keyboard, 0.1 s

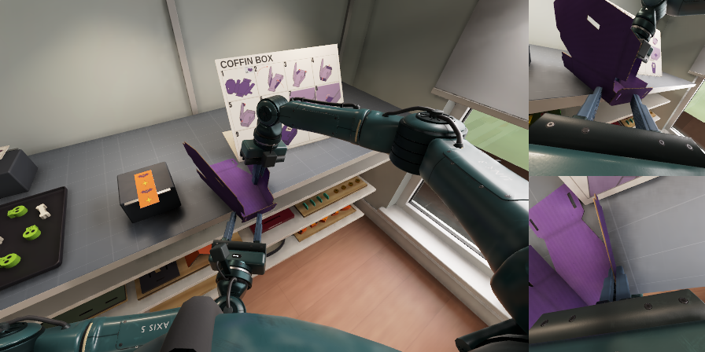R -21 452 469, -20 98 -8, 90 21 38, 1. L -43 446 327, 10 0 100, 99 -2 -10, 51. Base. Head -14 43. Camera 1306, 0 68 73, 100 0 0

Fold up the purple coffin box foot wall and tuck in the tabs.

R> x1 L> a2 f1 w2 x1
